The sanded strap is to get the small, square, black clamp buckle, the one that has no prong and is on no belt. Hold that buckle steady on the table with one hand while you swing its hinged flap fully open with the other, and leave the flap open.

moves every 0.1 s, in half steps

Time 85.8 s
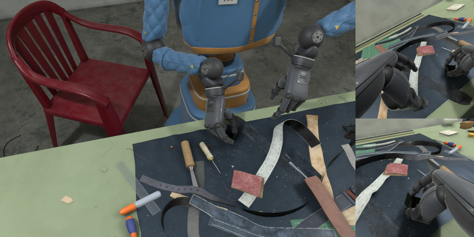C548 R539697404554581476448509415016t516523624i525567625m506545564r487542557e474676492 L573675415466594505500494600044t517495623i527412625m506457575r487460566e656604470

R462496513
R448496518
R433498521500502500500
R421500523500504500500e433482531
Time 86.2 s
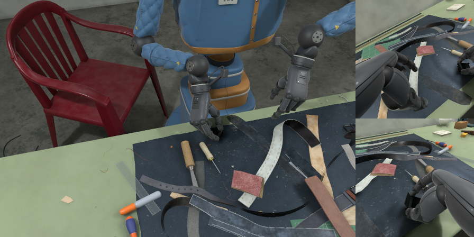C548 R528697407554581475447509416016t516523624i525567625m506545564r487542557e464674498 L573675415466594505500494600044t517495623i527412625m506457575r487460566e656604470

R414498520
R412498517500502500500
R410498511500504500500
R409498505
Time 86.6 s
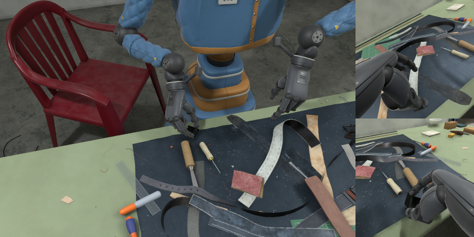C548 R506697410553581474445509417016t516523624i525566625m506545564r487542557e448668505 L573675415466594505500494600044t517495623i527412625m506457575r487460566e656604470

R408498499500504500500e434460516 L500498502
R409496493e439456509
R412496486500504502500e446458504
R413498480500504502500e453460497
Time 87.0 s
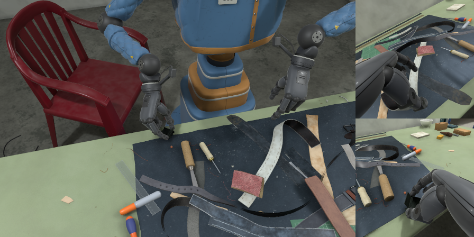C548 R486697408552581473443509419016t516523624i525566625m506545564r487542557e434658508 L572675415466594505500494600044t517495623i527412625m506457575r487460566e656604470

R415500471500504500500e460462491
R418498463498506500500e466464482
R421496458e473468475
R424498453500504502500e478472468
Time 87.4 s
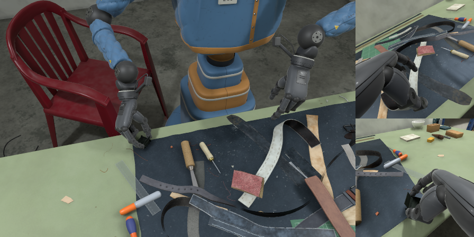C548 R470697400552581471441509420016t516523624i525566625m506545564r487542557e426650505 L572675415467594505500494600044t517495623i527412625m506457575r487460566e656604470

R429498446500506502500t503508499
R434498441
R437496436500504500500i499491498
R441496434500506500500t502509498
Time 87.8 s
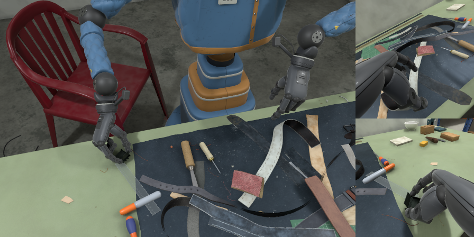C548 R452697384550581469437510423017t517523624i525566625m506545564r487542557e423645495 L572675415467594505500494600044t517495623i527412625m506457575r487460566e656604470

R446498431t502511498i499489497m500500499
R450498430498504502500t502513497i499488496r500501499
R455496431498506502500t502514497i499486496
R461498434500506500500t503515496i499485495
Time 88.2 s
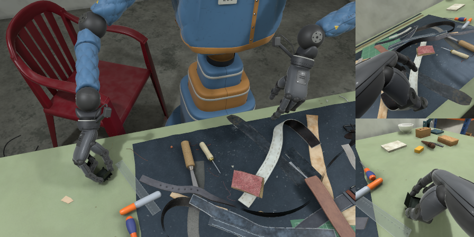C548 R441698368549581467435509425016t517523624i525566625m506545564r486543557e426644482 L572675415467594505500494600044t517495623i527412625m506457575r487460566e656604471

R469500441500506500500t503517496i498484495
R476500450
R482500461498504500500
R486500468
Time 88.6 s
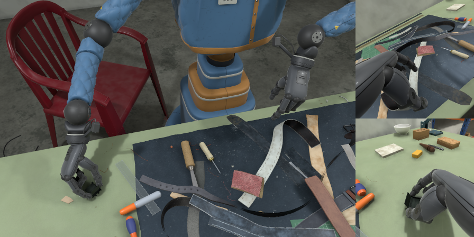C548 R436699358549581466433509426016t516523623i525566625m506545564r486543556e433644470 L572675415467594505500494600044t517495623i527412625m506457575r487460566e656604471

R492502479500502502500t504514497i499486496
R496502491t503509498i499491497
R500502498t503507499i499492498
R500502500
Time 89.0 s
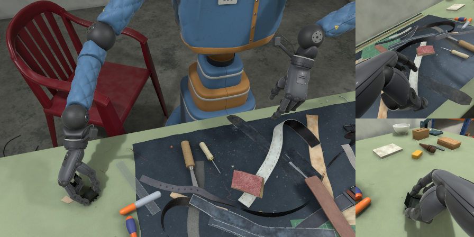C548 R435700354548581466432509427017t517523624i525566625m506545564r486543556e436644466 L572675415467594505500494600044t517495623i527412625m506457575r487460566e656604471

Rt502508499
Rm500500501
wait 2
Rt500504499i499496499
R503496504t500499500i500499500m500500499
Ri500501500
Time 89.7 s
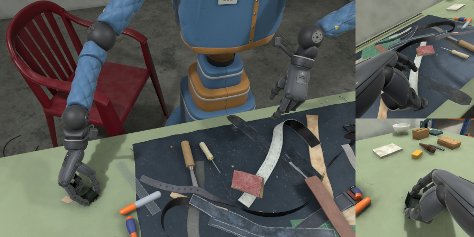C548 R435700354548581466432509427018t518522624i525567625m506545564r486543556e436644466 L572675415467594505500494600044t517495623i527412625m506457575r487460566e656604471

R501494504t500498500i500502500
R499490504t500498500i500502500
R497486507t500497500i500503500
R492476512t500493500i501509500m500499504r500498504
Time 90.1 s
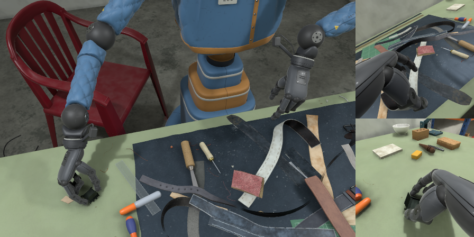C548 R434699355548581466432509427021t518519624i526569625m506545564r486543556e436644466 L572675415467594505500494600044t517495623i527412625m506457575r487460566e656604471

R489468516t499488500i501514500m500500506r500497506
R486462525t499485500i501516500m500500506r500498507
R484458534t499490500m500500506r500499506
R481450542t500496500m500500505r500500504
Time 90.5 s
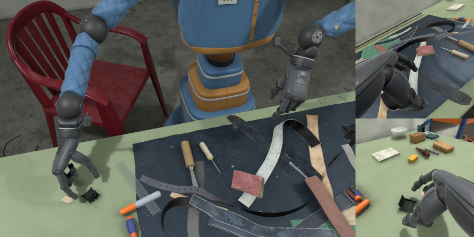C548 R431692360547581466432509427044t517505624i527586626m506544570r487540564e429640472 L572675415467594505500494600044t517495623i527412625m506457575r487460566e656604471

R481446548m500499504e449458542
R480446555r500500501
R482448556500500498500m500500501r500500501
R485454550
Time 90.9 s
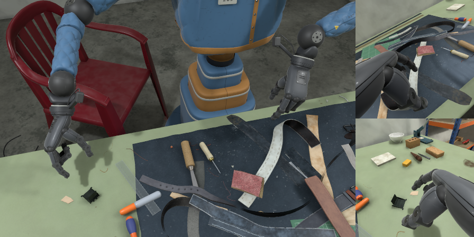C548 R426681371548581465432509427044t517505624i527588625m506543574r487540566e417629484 L572675415467594505500494600044t517495623i527412625m506457575r487460566e656604471

R489464541
R493476530
R495482519
R500488512
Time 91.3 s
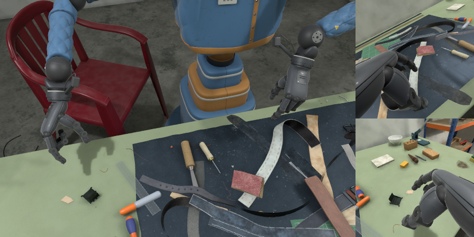C548 R424676377548581465432509427045t517505624i527588625m506544575r487540567e412622489 L572675415467594505500494600044t517495623i527412625m506457575r487460566e656604471

R501494506
hold
hold
R501496504
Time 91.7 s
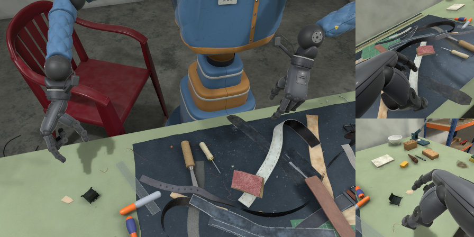C548 R424675377548581466432509427045t517505624i527588625m506544575r487540567e412621490 L572675415467594505500494600044t517495623i527412625m506457575r487460566e656604471

hold
hold
hold
hold
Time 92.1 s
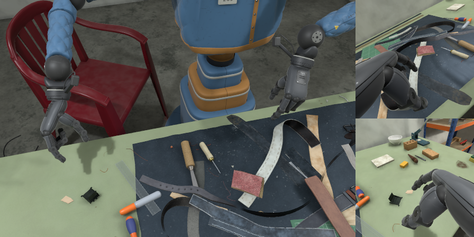C548 R424675378548581466432509427045t517505624i527588625m506544575r487540567e412621490 L572675415467594505500494600044t517495623i527412625m506457575r487460566e656604471

done
